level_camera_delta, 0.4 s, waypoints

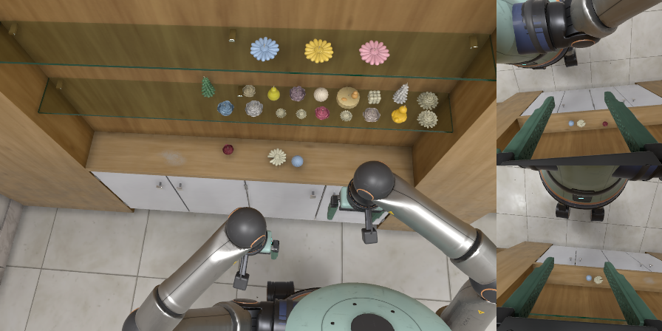R 176 922 256, 0 100 0, -100 0 9, 80. L -43 921 176, 0 100 0, -100 0 8, 80. Camera 1480, -5 92 38, 100 6 0

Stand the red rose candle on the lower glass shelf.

R500535500 L497539502500500500500
